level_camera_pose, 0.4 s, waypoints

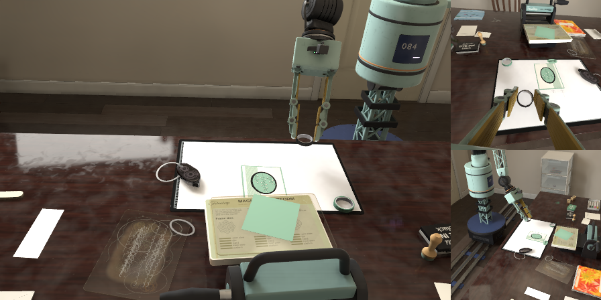R 238 555 912, -11 79 -61, -98 0 18, 47. Base. Camera 644, 2 57 82, 100 -4 0
R560639478489579439402500518047 B500500500

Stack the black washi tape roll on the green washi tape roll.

R574637439487578439402500521046
